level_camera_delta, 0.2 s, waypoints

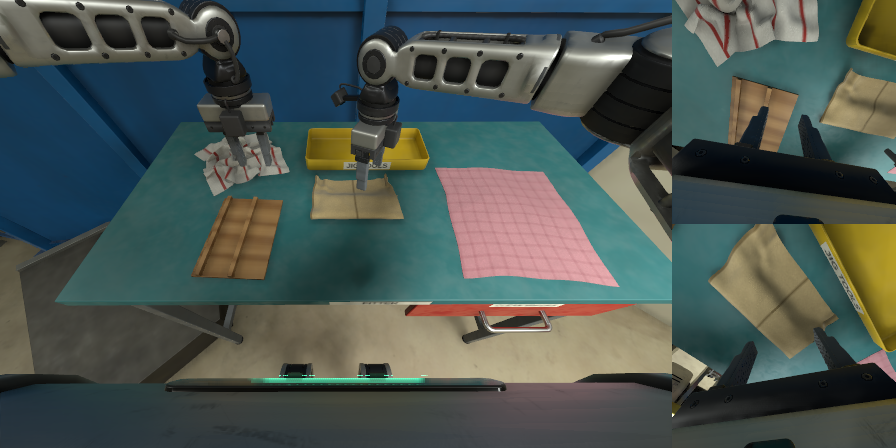R 74 335 375, 3 100 -4, 46 2 89, 80. L -170 306 380, 0 100 -4, 100 0 1, 43. Base. Head 0 55. Camera 1297, 0 82 57, 100 0 0

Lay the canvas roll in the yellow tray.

R490505494501483501504 L479500495502500500500 B500500500
